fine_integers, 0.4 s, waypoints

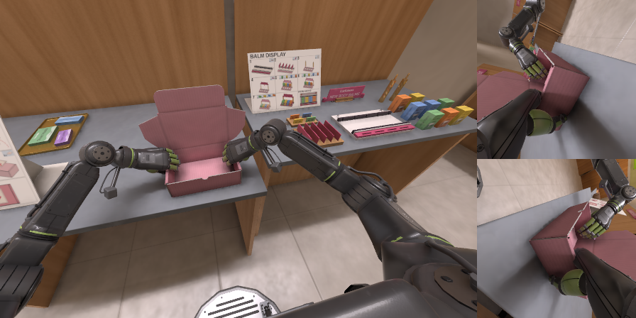R 558 -120 872, 54 -5 -84, -8 99 -11, 3, tips 21 49 122, 21 68 124, 4 67 124, -13 65 121, -28 66 109. L 565 138 879, 48 -12 -87, 12 99 -7, 6, tips 29 -49 123, 20 -71 124, 3 -69 125, -13 -69 122, -27 -70 109. Base. Camera 98 -19 1356, 68 -16 -71, -23 -97 0
55813,-12019,87153,-1379,25697,-1088,278,2056,4945,12247,2069,6778,12415,396,6669,12436,-1285,6493,12092,-2782,6601,10881,56524,13847,87851,1280,26267,-1316,577,2885,-4943,12284,2005,-7094,12421,308,-6948,12493,-1256,-6879,12156,-2740,-7018,10922,0,0,0

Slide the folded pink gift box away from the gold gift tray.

55770,-12173,85642,-1439,25804,-1225,35,2032,7714,10589,2087,5488,12126,470,5973,12187,-1249,6193,12007,-2782,6700,10881,56611,14113,88521,1283,26201,-1465,5641,1779,-1746,12446,2103,-9690,12495,316,-8642,12494,-1254,-8267,12152,-2738,-8466,10924,3,2,1
